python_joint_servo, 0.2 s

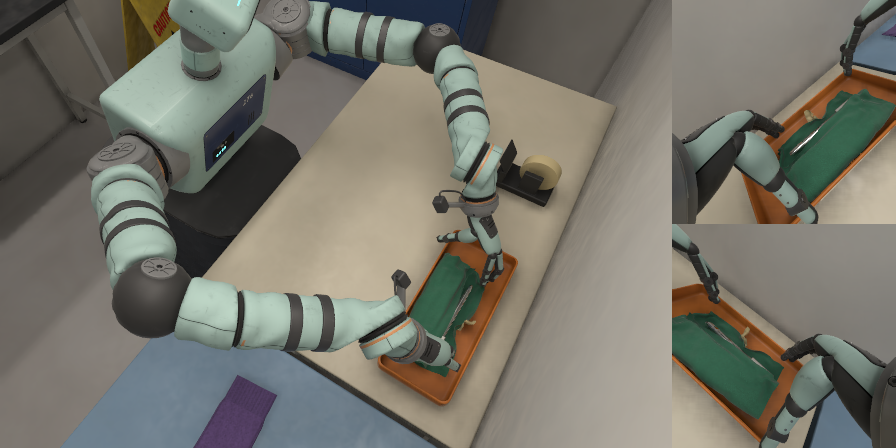R joints 122 61 -115 84 128 -44 50, 642 -169 87, -22 28 -93, 97 10 -20, 81, tips -2 -21 96, 18 78 106, 4 89 105. L joints 100 41 -72 78 101 -73 79, 638 9 85, -22 -26 -94, -97 16 18, 81, tips 7 22 98, 18 -88 105, 4 -88 106. Torso joints 150. Base. Camera 654 -457 883, -28 44 -85, 85 52 -1
right.servo_j([2.123, 1.071, -2.014, 1.472, 2.238, -0.774, 0.871])
right.gripper.move(0.081)
right.move_thumb(-0.002, -0.021, 0.096)
right.move_index(0.018, 0.078, 0.106)
right.move_middle(0.004, 0.089, 0.105)
left.servo_j([1.750, 0.722, -1.265, 1.357, 1.757, -1.277, 1.372])
left.gripper.move(0.081)
left.move_thumb(0.007, 0.022, 0.098)
left.move_index(0.018, -0.088, 0.105)
left.move_middle(0.004, -0.088, 0.106)
torso.move(0.150)
base.move(0.000, 0.000, 0.000)

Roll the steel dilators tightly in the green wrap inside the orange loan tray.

right.servo_j([2.156, 1.021, -2.049, 1.485, 2.179, -0.770, 0.935])
right.move_thumb(-0.002, -0.023, 0.095)
right.move_index(0.018, 0.079, 0.106)
left.servo_j([1.782, 0.678, -1.305, 1.345, 1.724, -1.316, 1.439])
left.move_thumb(0.007, 0.024, 0.097)
left.move_index(0.018, -0.088, 0.104)
